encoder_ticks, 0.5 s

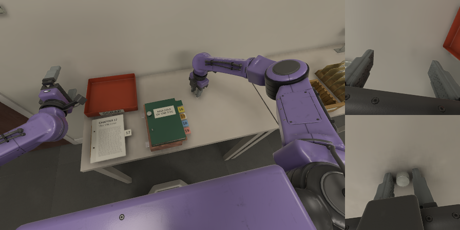R joints 87 31 62 63 -58 -73 -64, 605 -254 13, 0 0 -100, 92 40 0, 34. L joints 94 80 65 130 -32 60 -2, 573 292 261, 99 0 -15, -15 0 -99, 94. Torso joints 735. Base. Head -12 60. Camera 115 -14 684, 48 -10 -87, -21 -98 0
3034,2405,2752,2761,1392,1212,1318,34,3117,2955,2789,3528,1688,2731,2027,94,735,0,0,2048,1909,2734

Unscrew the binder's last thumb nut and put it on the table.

3190,2418,2661,2863,1489,1181,1952,34,3116,2954,2788,3527,1687,2732,2027,94,736,0,0,2048,1909,2734
